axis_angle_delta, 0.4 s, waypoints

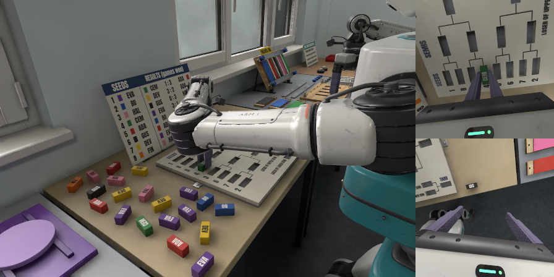R 340 -419 175, 0 0 -100, -19 -98 0, 128. L 558 106 32, 0 0 -100, -98 -18 0, 20. Base. Camera -16 611 488, 67 -61 -43, -69 -73 -4

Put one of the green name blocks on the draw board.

right position: 0.0 0.0 0.0
left position: 0.0 0.0 -0.6; gripper: 3.0
